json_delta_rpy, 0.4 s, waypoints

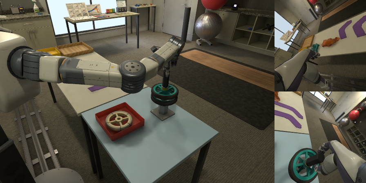R 591 -576 307, 0 0 -100, 94 34 0, 42, tips 15 18 124, 24 75 126, 6 75 126, -10 40 66, -21 39 59. L 404 477 397, 0 0 -100, -100 0 0, 96, tips 15 12 123, 21 -106 124, 4 -106 125, -13 -107 122, -28 -104 102. Base. Camera -328 -791 765, 77 34 -54, 40 -92 0

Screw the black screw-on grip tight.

{"right": {"position": {"x": 1.0, "y": 1.4, "z": -0.9}, "rotation": {"roll": 0.2, "pitch": -0.2, "yaw": 30.2}, "grip": 0.27, "thumb": {"thumb_x": 0.1, "thumb_y": 7.4, "thumb_z": 0.0}, "index": {"index_x": 0.0, "index_y": -8.3, "index_z": 0.0}, "middle": {"middle_x": 0.0, "middle_y": -8.2, "middle_z": 0.0}, "little": {"little_x": -0.7, "little_y": 0.1, "little_z": -0.5}}, "left": {"position": {"x": 0.3, "y": 0.2, "z": -0.5}}}
